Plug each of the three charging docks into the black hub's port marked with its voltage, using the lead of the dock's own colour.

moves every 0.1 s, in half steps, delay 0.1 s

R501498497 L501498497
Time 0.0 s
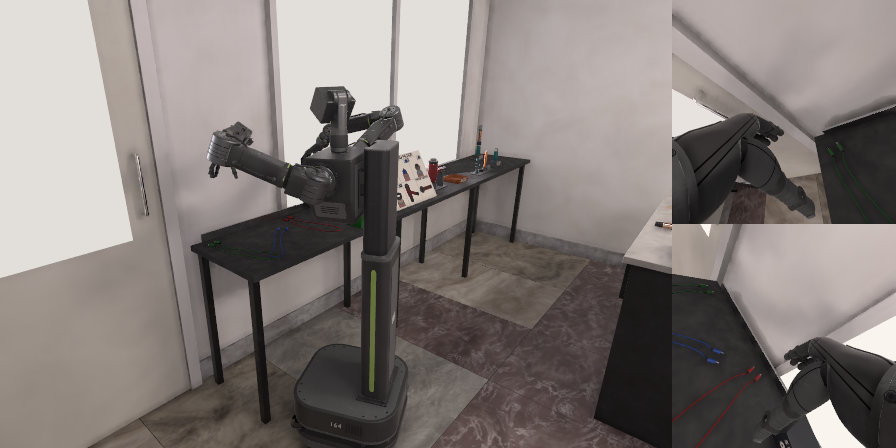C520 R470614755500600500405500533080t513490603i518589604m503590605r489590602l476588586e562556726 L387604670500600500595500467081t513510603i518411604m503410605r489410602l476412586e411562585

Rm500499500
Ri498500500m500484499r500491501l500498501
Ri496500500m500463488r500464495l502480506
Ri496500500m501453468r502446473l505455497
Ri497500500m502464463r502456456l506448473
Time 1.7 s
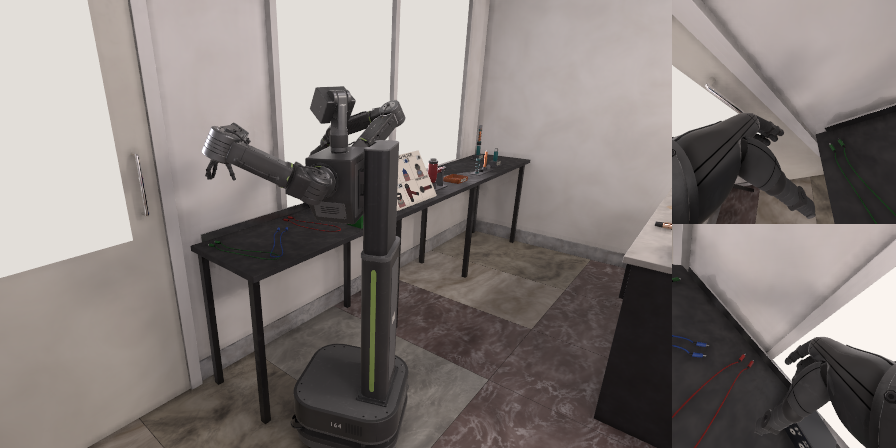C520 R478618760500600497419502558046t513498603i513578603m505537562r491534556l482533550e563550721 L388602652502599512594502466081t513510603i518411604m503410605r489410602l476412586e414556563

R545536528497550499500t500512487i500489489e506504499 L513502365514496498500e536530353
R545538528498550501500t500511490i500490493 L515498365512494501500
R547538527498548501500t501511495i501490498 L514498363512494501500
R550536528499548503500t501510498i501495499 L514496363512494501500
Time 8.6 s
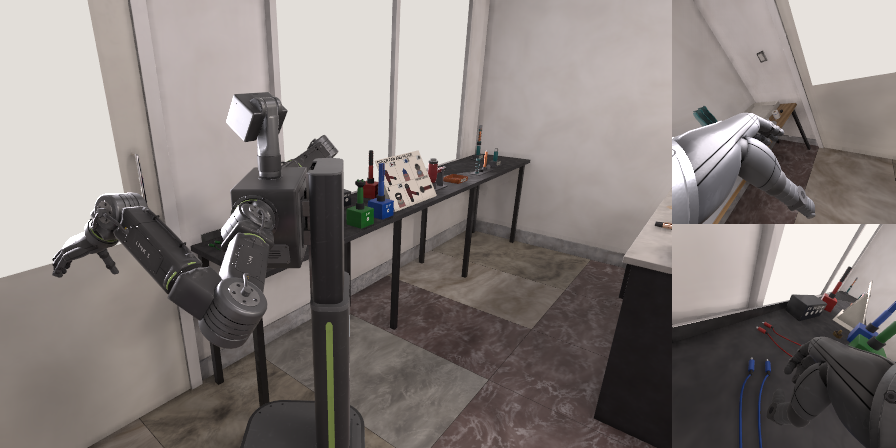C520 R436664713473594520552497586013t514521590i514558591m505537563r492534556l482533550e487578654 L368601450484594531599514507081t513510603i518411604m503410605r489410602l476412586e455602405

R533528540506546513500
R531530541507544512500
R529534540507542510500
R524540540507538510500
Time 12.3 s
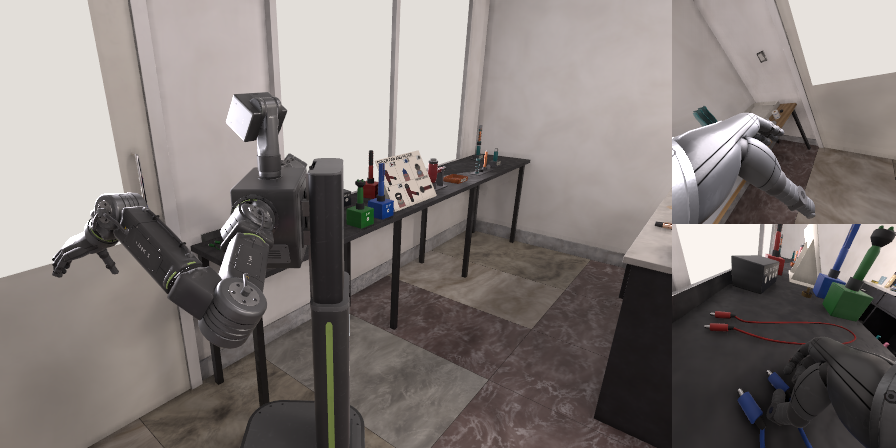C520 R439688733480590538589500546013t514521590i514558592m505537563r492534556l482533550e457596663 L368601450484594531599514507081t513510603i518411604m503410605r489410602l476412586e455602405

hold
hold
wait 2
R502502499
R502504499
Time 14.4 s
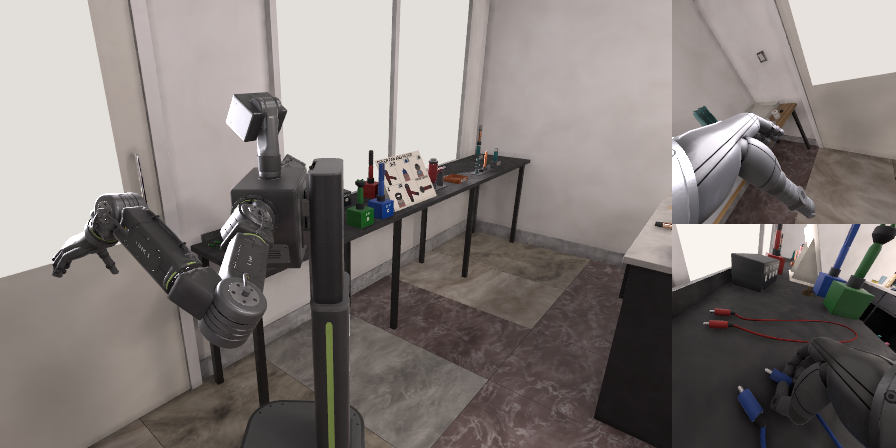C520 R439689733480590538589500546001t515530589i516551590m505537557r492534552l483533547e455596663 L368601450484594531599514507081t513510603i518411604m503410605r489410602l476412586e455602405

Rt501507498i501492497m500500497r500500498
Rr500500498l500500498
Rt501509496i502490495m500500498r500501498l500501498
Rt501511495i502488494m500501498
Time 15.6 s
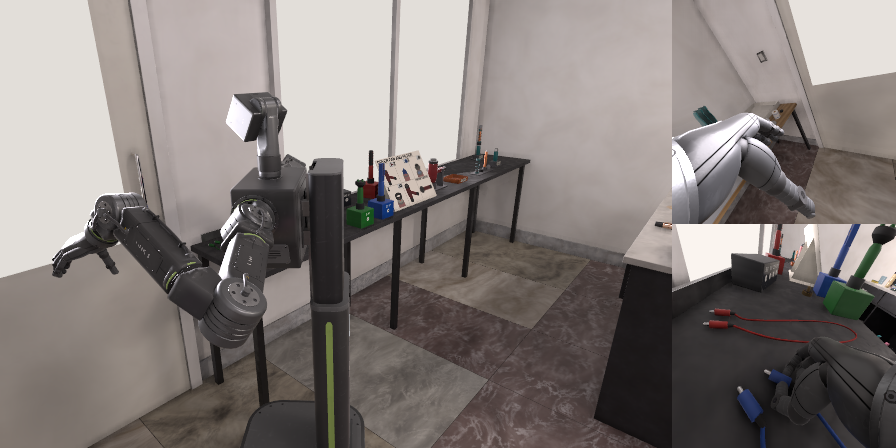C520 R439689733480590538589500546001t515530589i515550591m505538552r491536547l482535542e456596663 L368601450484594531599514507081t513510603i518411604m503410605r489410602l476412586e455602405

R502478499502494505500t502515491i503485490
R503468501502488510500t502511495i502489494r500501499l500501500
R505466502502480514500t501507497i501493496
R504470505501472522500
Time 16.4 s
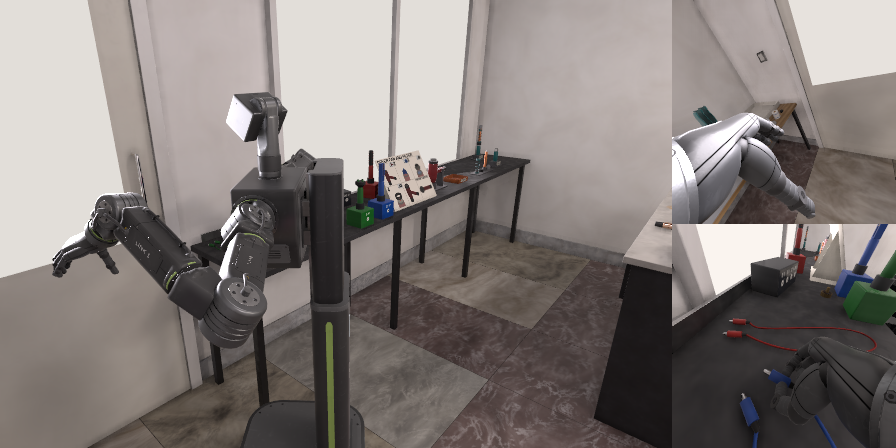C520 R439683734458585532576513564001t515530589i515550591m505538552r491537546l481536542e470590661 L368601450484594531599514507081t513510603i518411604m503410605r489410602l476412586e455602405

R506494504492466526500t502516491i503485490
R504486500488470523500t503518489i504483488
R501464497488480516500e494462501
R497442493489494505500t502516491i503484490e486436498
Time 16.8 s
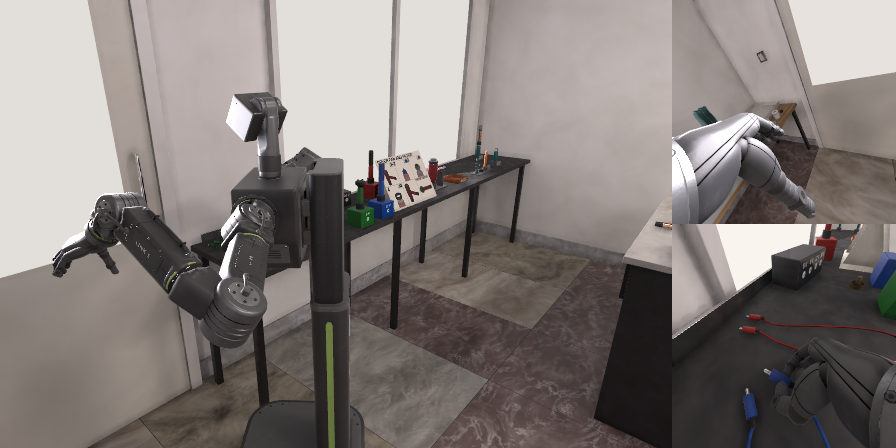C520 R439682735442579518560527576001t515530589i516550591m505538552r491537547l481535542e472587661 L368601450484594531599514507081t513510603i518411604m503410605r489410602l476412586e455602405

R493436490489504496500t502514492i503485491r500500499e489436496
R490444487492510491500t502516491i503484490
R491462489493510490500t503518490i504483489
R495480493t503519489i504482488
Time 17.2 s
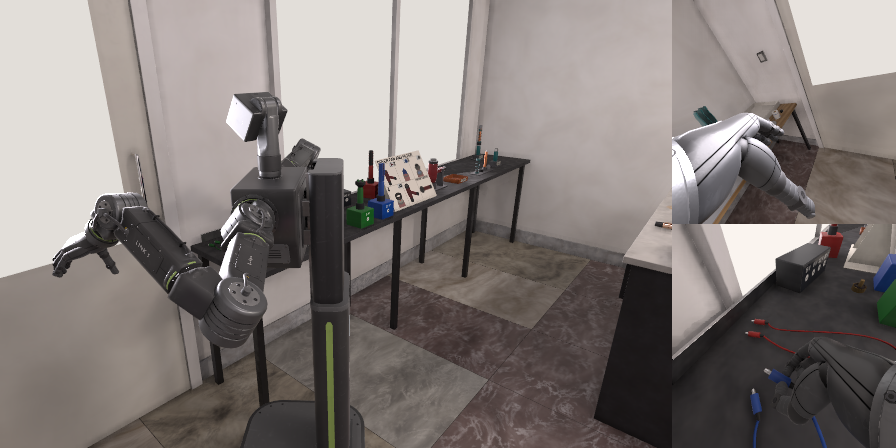C520 R438672733443581515562529573001t515530589i516549591m505538552r491536547l481535542e471578660 L368601450484594531599514507081t513510603i518411604m503410605r489410602l476412586e455602405

Rt502516491i503484489
Rt502512494i503488492l501501500
Rt502508497i502491495
hold
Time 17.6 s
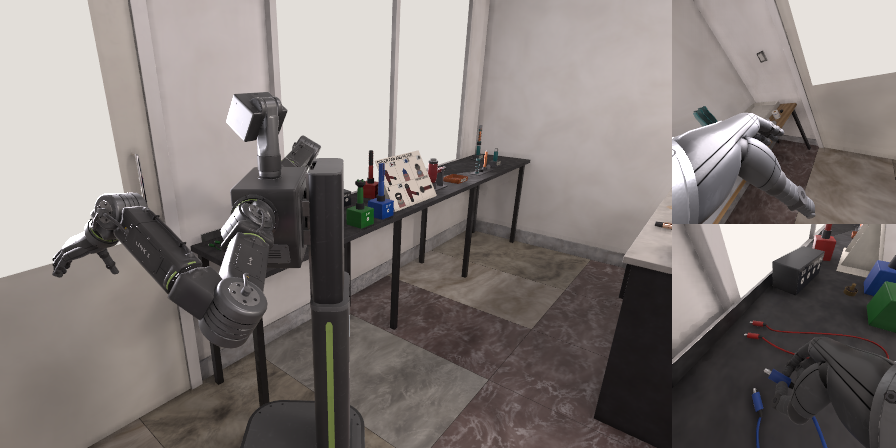C520 R438671733445582515564529571001t515530590i515550591m505538552r491536546l481535542e471578660 L368601450484594531599514507081t513510603i518411604m503410605r489410602l476412586e455602405

Rt501508496 B500499500
B496496500
B490489500
B484481500
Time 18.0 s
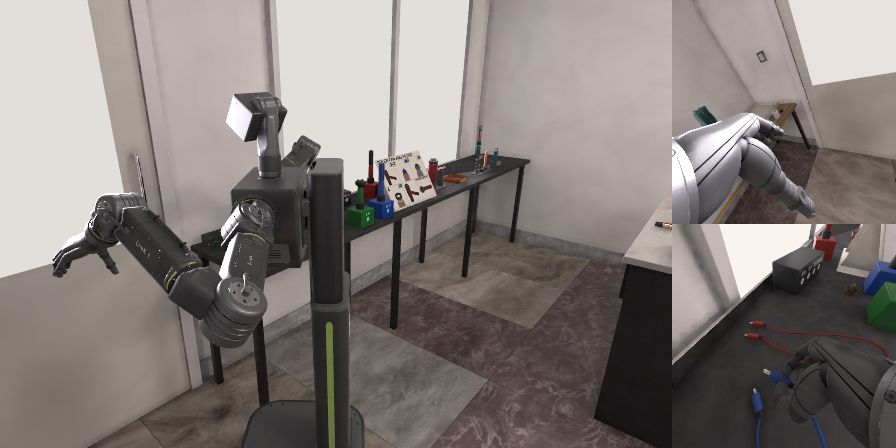C520 R438670734446582516564529571001t515530590i516550591m505538552r491536546l482536542e473578662 L369602451485594531599514507081t513510603i518411604m503410605r489410602l476412586e457602407

B478474500
B473468500
B468462500
B464457500
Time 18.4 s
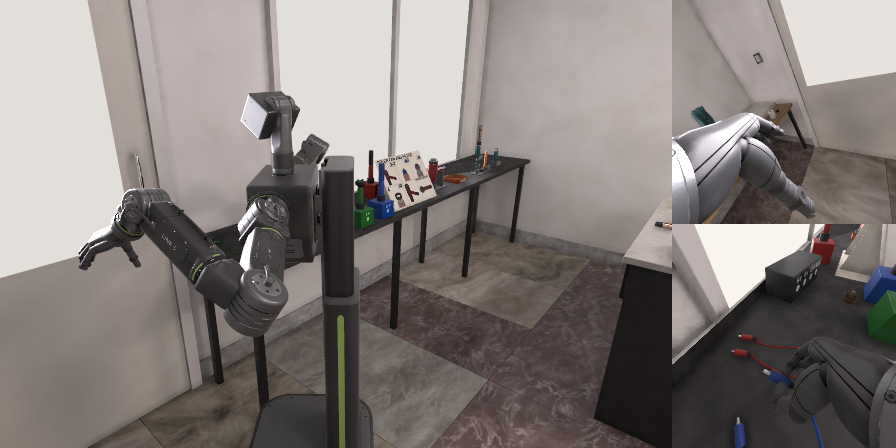C520 R450670746445582516564529571001t515530590i516550591m505538552r491536546l482536542e485578675 L380601463484594531599514507081t513510603i518411604m503410605r489410602l476412586e469602420

B460454500
B458451500
B457449500
B456448500
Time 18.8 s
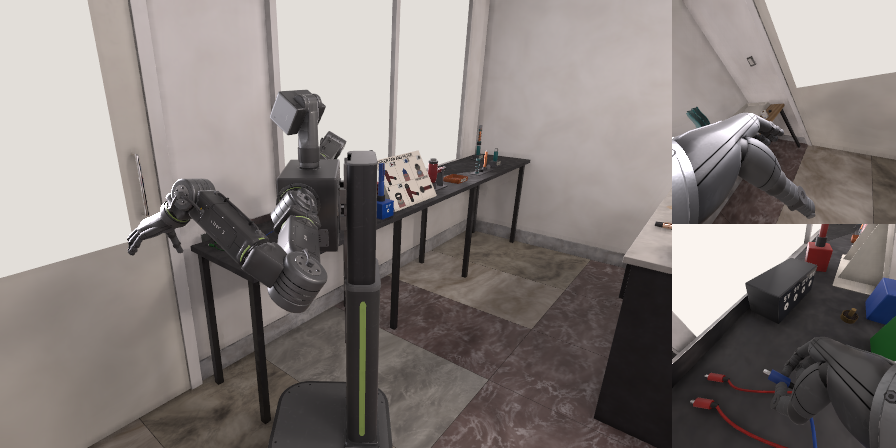C520 R469670766445582516564529571001t515530590i516550591m505538552r491536546l482536542e504578695 L399601483484594531599514507081t513510603i518411604m503410605r489410602l476412586e488602441

B457449500
B458451500
B460454500
B464457500
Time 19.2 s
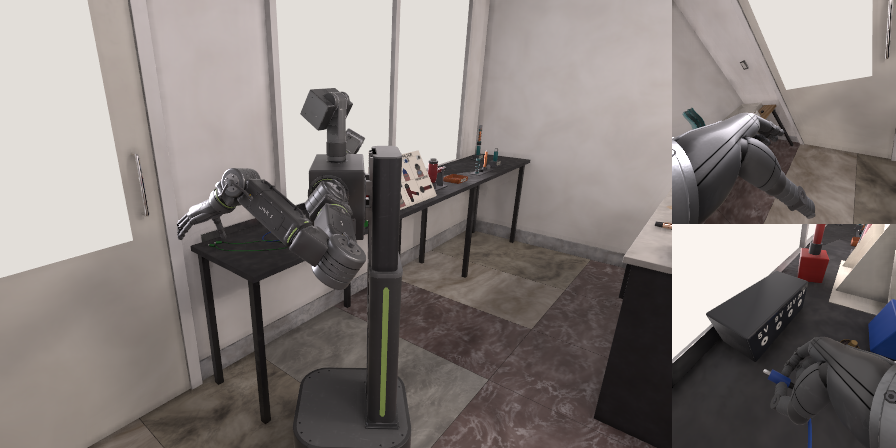C520 R489671787445582515564529571001t515530590i516550591m505538552r491536546l482536542e524578716 L419601505484594531599514507081t513510603i518411604m503410605r489410602l476412586e508602462

B468462500
B473468500
B479474500
B484481500
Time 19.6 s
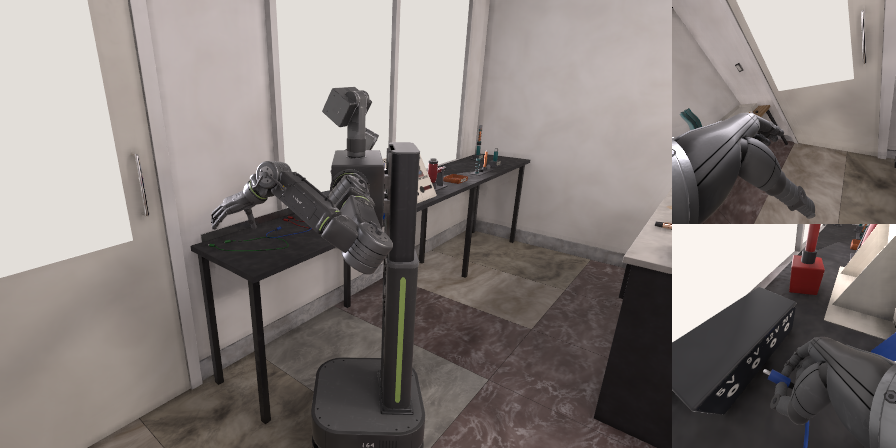C520 R503671803445582515564529571001t515530590i516550591m505538552r491536546l482536542e537577730 L434601520484594531599514507081t513510603i518411604m503410605r489410602l476412586e521602476

B490489500
hold
hold
hold
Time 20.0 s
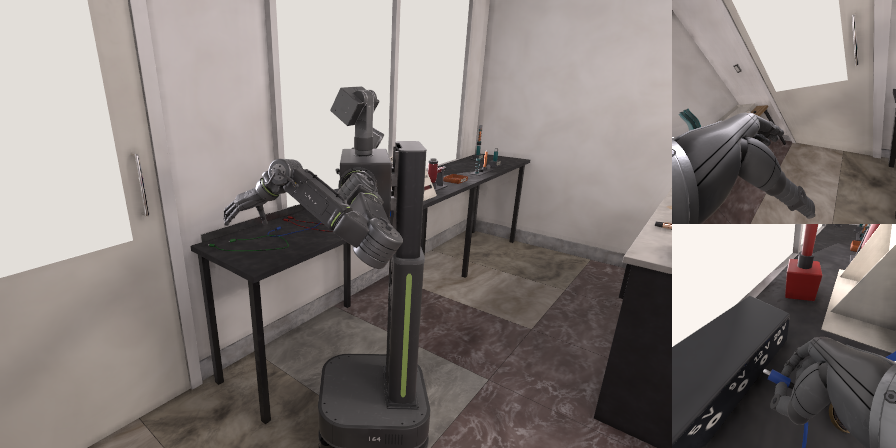C520 R507671807445582515564529571001t515530590i516550591m505538552r491536546l482536542e540577733 L437601524484594531599514507081t513510603i518411604m503410605r489410602l476412586e524602479

hold
Rt502509496
hold
hold
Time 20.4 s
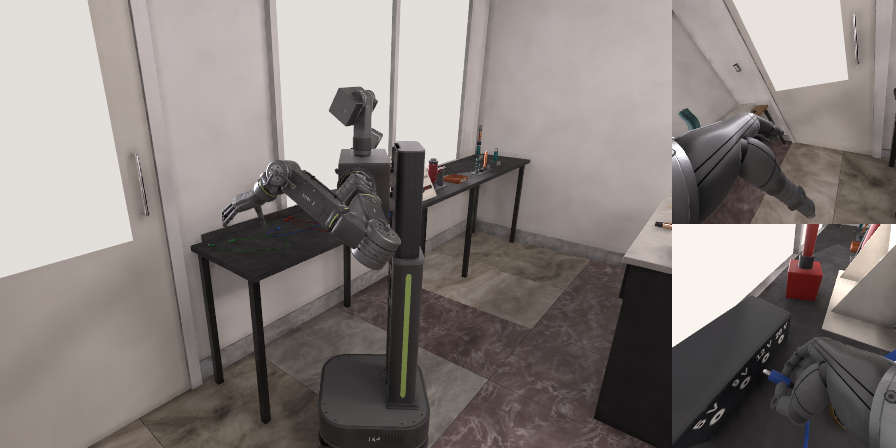C520 R506671806445582515564529571001t515530590i516550591m505538552r491536546l482536542e539578733 L437601523484594531599514507081t513510603i518411604m503410605r489410602l476412586e523602479

hold
R500498500498504495500
R500502504495506489500
R500512511492512482500
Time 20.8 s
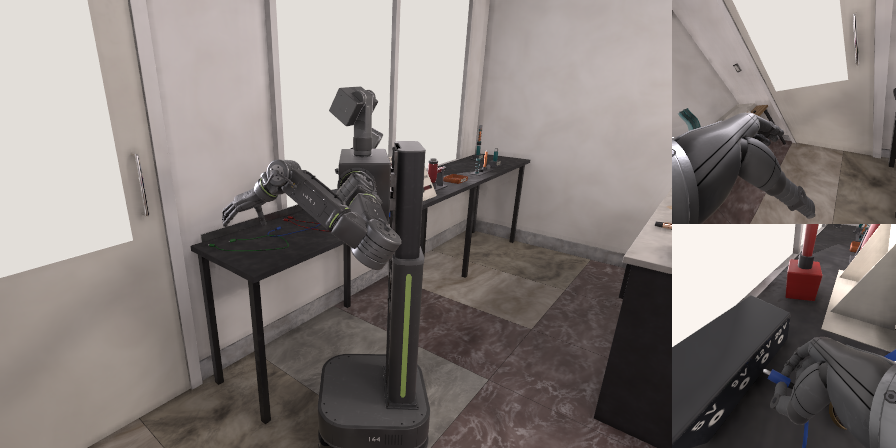C520 R506671806447583515565529570001t515530590i516550591m505538552r491536546l482536542e539578733 L437601523484594531599514507081t513510603i518411604m503410605r489410602l476412586e523602479

R502520514492518477500
R512530512497518477500
R524534509503514481500
R530536509505510487500
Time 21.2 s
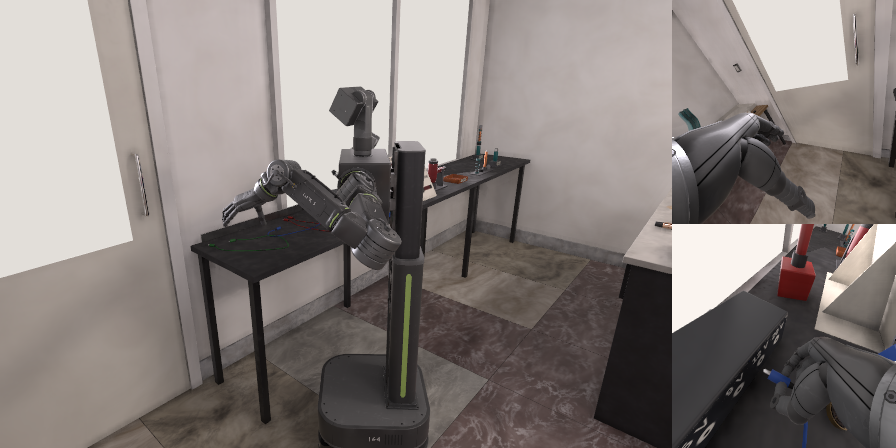C520 R507675809458589517574523563001t515530590i516550591m505538552r491536546l482536542e533582735 L437601523484594531599514507081t513510603i518411604m503410605r489410602l476412586e523602479

R527532506506506493500
R516524506
R507516506
R502508504502500499500
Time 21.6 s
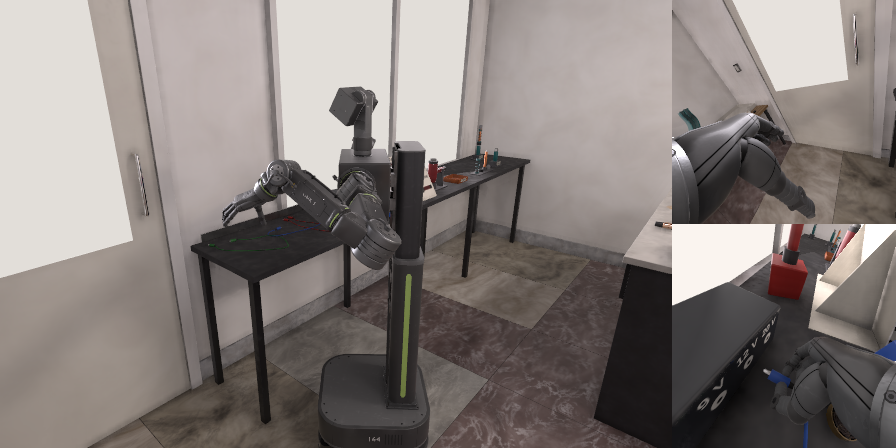C520 R511680810463591520577518561001t515530590i516550591m505538552r491536546l482536542e531586736 L437601523484594531599514507081t513510603i518411604m503410605r489410602l476412586e523602479

hold
hold
hold
hold
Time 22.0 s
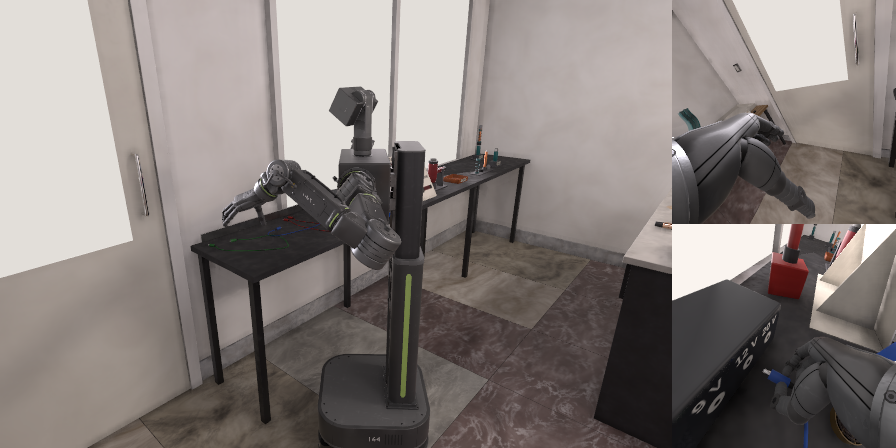C520 R511681810463591521577517562001t515530590i516550591m505538552r491536546l482536542e530586736 L437601523484594531599514507081t513510603i518411604m503410605r489410602l476412586e523602479

R499500503499500498500
R496500506497500497500
R493498510
R493498510496502495500
R491498510496502495500
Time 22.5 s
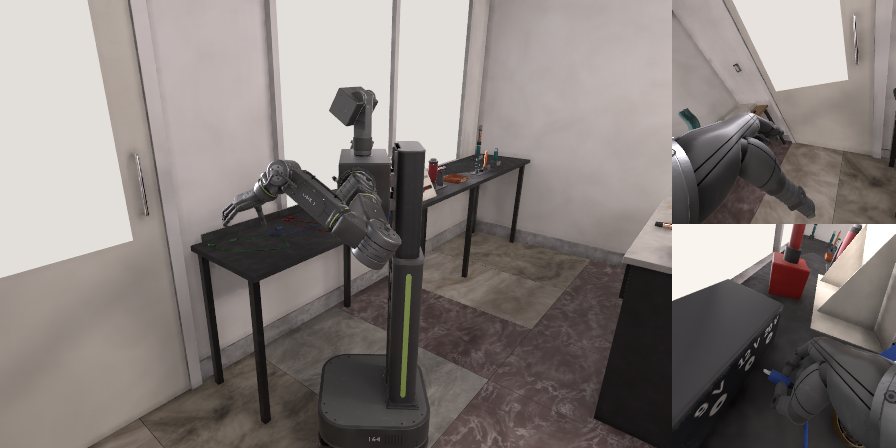C520 R511681812464591519577517561001t515530590i516550591m505538552r491536546l482536542e529588736 L437601523484594531599514507081t513510603i518411604m503410605r489410602l476412586e523602479

R491498510494502496500
R491498510
R491498510497500499500
R493498510
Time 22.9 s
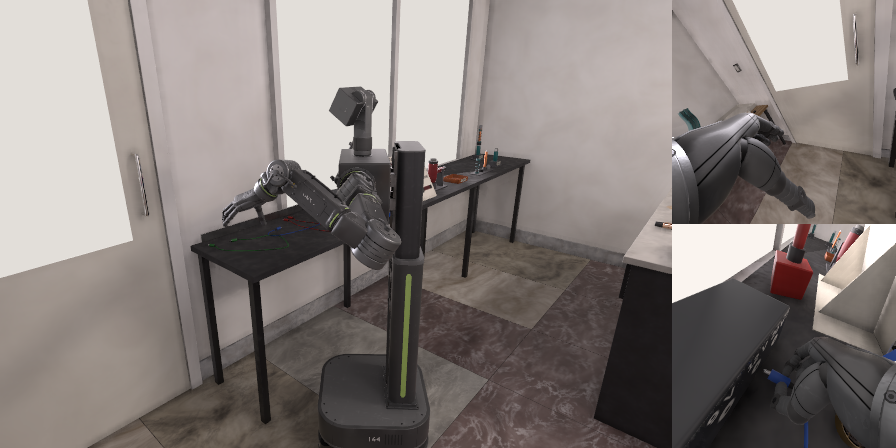C520 R509681813466593517578517560001t515530590i516550591m505538552r491536546l482536542e527590736 L437601523484594531599514507081t513510603i518411604m503410605r489410602l476412586e523602479

R493500510
R491500510
R491498510
R491498510
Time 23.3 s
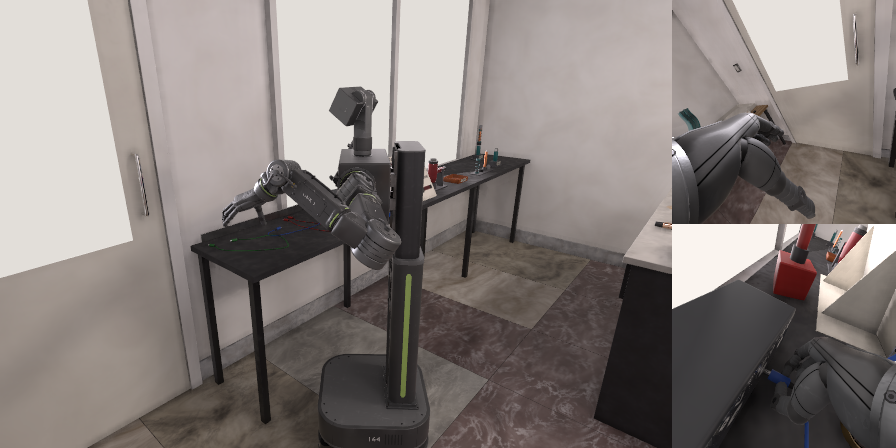C520 R508681815467593516578517560001t515530590i516550591m505538552r491536546l482536542e525592736 L437601523484594531599514507081t513510603i518411604m503410605r489410602l476412586e523602479

R491498510t503510496i501490494
R490498511t504512494i502488492
R488498512t505514493i503487492
R486500513t504516491i503485490
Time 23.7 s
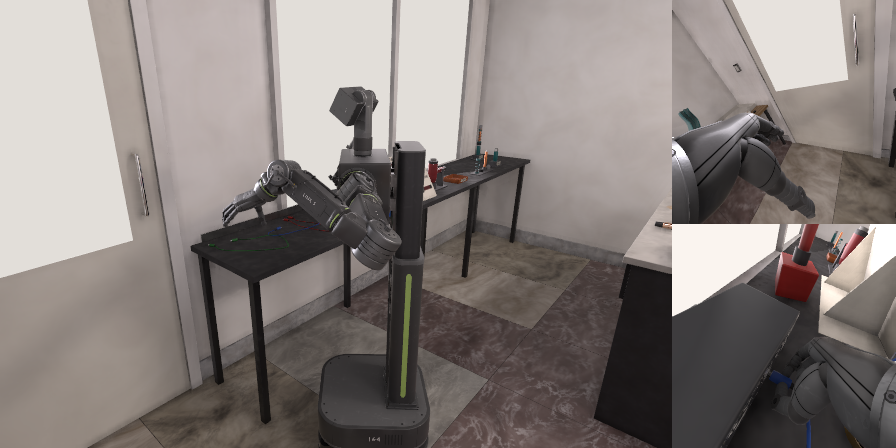C520 R507681816467593517578517560001t514530590i515549591m505538552r491536546l482536542e524594736 L437601523484594531599514507081t513510603i518411604m503410605r489410602l476412586e523602479

R486500513t505517490i504484489
R486500513t505519488i504482487
R500500500500500500500
Rt506519489
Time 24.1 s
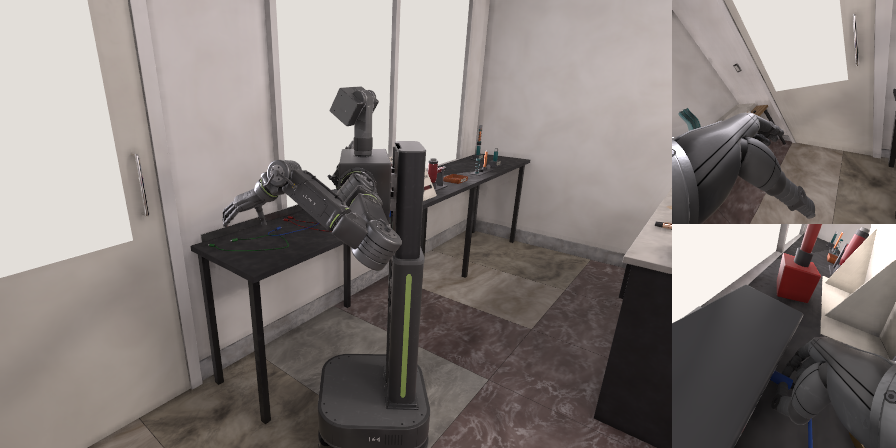C520 R506681818467593517578517560001t514530590i515550591m505538552r491536546l482536542e522595736 L437601523484594531599514507081t513510603i518411604m503410605r489410602l476412586e523602479

hold
hold
hold
R497500499
Rt503516491i503484489
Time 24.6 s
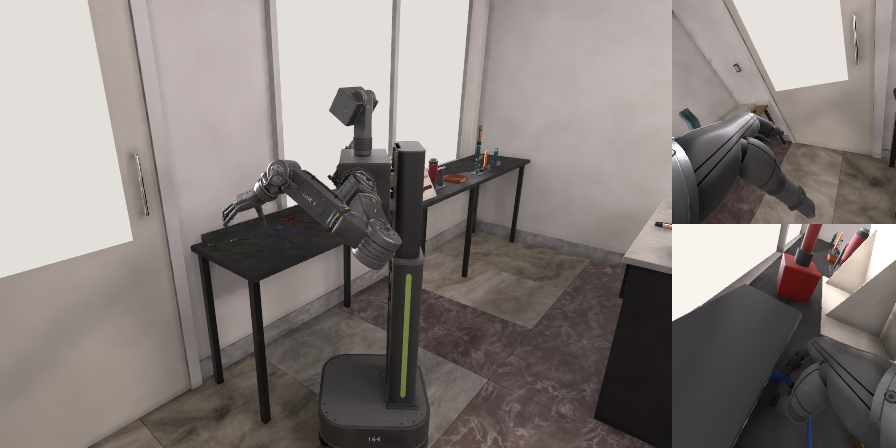C520 R506681817467593516578517560001t515530590i515550591m505538552r491536546l482536542e523595737 L437601523484594531599514507081t513510603i518411604m503410605r489410602l476412586e523602479

Rt501507497i501493496
Rt500499500i500500501
Ri500501500
R497500499t500498500i500502500
Rt501498500i500502499
Rt500495501i499504500
Rt500494500i499505500m500499504r500500501l500499503
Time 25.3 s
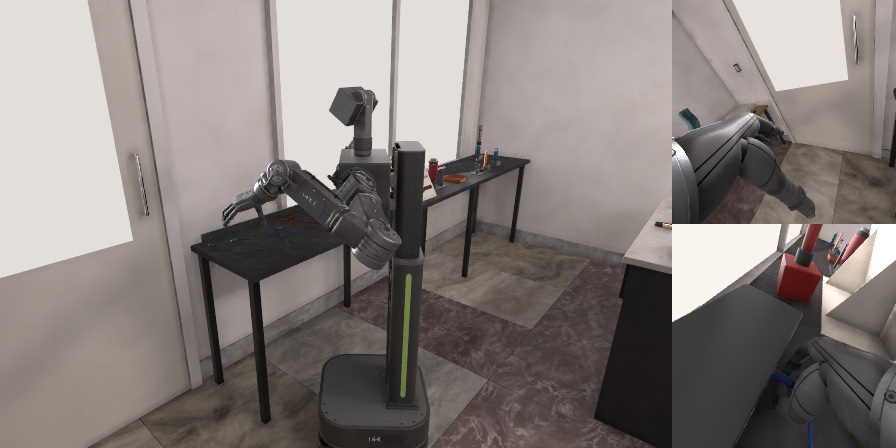C520 R506681817467593516578517560006t515527590i515554591m505538552r491536546l482536542e523595736 L437601523484594531599514507081t513510603i518411604m503410605r489410602l476412586e523602479

Rt499495501i499505500m500498506r500499504l501498505
Ri500502500m500499507r500498507l500498503
Rt500498500m500500505r500499504l500499504
Rt500499500m500501504l500499503
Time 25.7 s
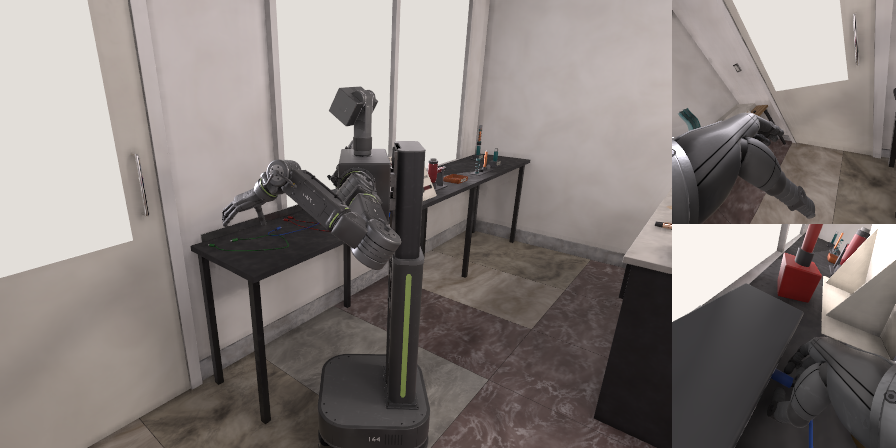C520 R506681817467593516578517560012t514522591i514558591m505536560r491535552l482533546e523595736 L437601523484594531599514507081t513510603i518411604m503410605r489410602l476412586e523602479

Rr500500502l501499503
hold
Rl500500501
Rr500500501l500500501
hold
R501496497
R503486497r500499501
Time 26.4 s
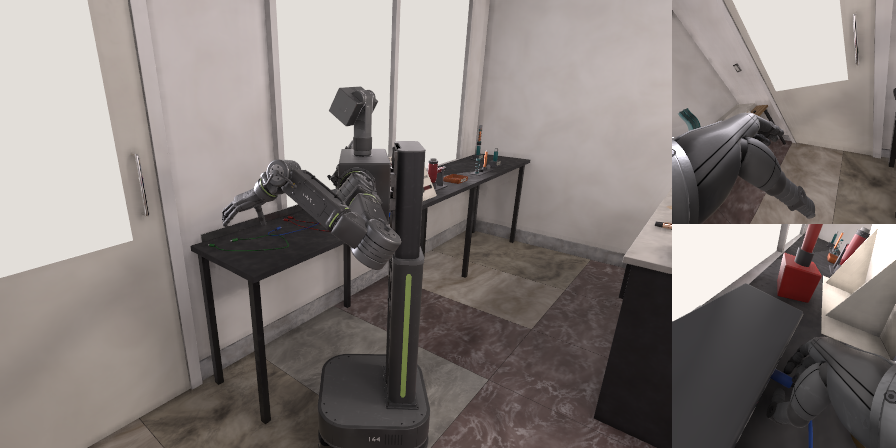C520 R506681817467593516578517560013t514522591i515557591m505537562r492535554l482532550e523595736 L437601523484594531599514507081t513510603i518411604m503410605r489410602l476412586e523602479

R504472489501496502500
R499452478503492501500
R488436464503486503500
R469426444504476505500
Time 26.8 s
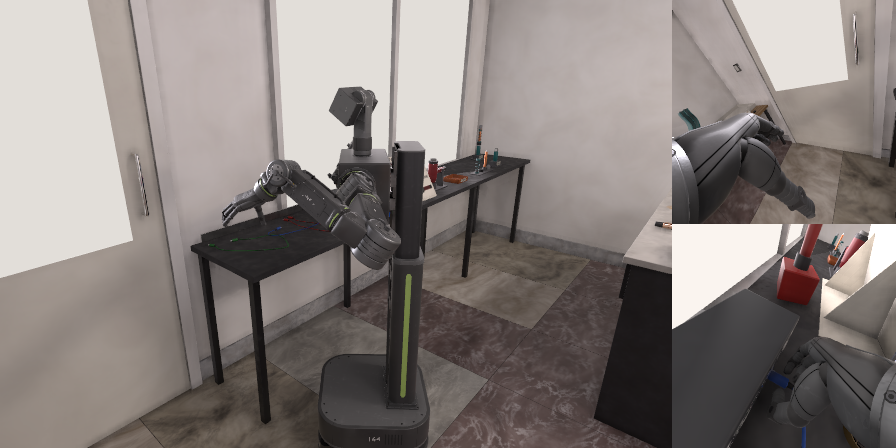C520 R506676815466593516577517562013t514522591i515557591m505537562r492534555l482532550e529588736 L437601523484594531599514507081t513510603i518411604m503410605r489410602l476412586e523602479

R447428429507466506500
R427438419508460508500
R414452413507456510500
R407464412505456511500
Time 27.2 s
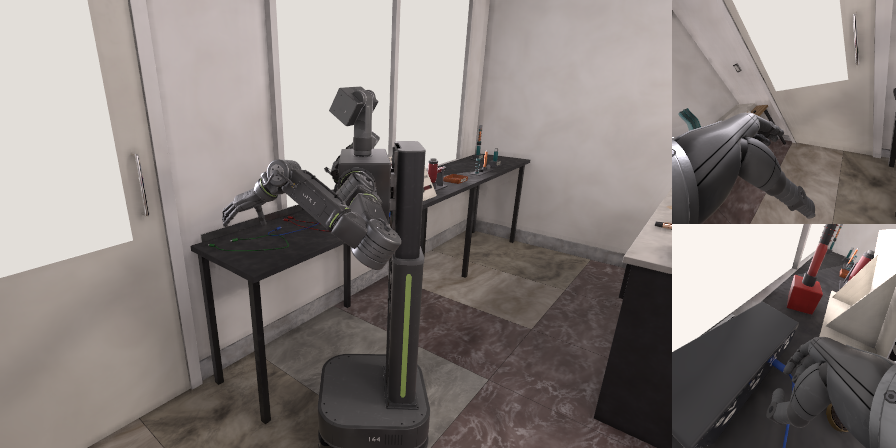C520 R497665804461591514564516575013t514522591i515557591m505537562r492534555l482532550e538576733 L437601523484594531599514507081t513510603i518411604m503410605r489410602l476412586e523602479

R405472413505454511500
R401478415505454511500
R399484415505454511500
R398486416504454509500
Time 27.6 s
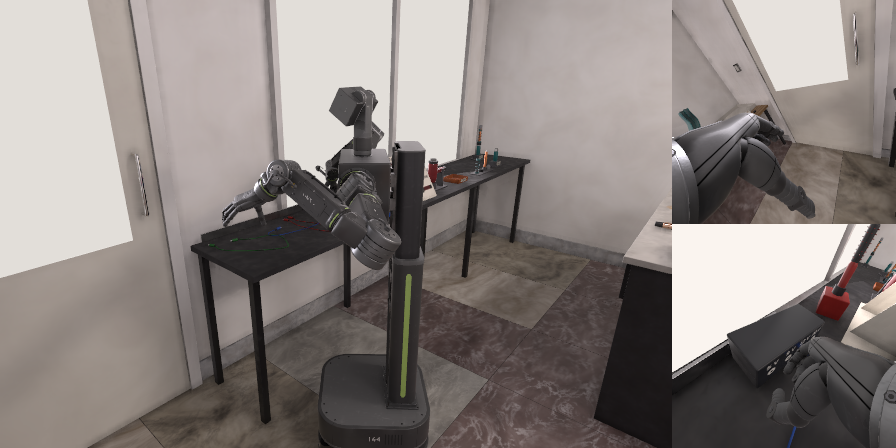C520 R480660790454588506541516590013t514522591i515557591m505537562r492534555l482532550e540573732 L437601523484594531599514507081t513510603i518411604m503410605r489410602l476412586e523602479

R398490418506454508500
R400494422506454508500
R408500429505458507500
R423502444504468505500
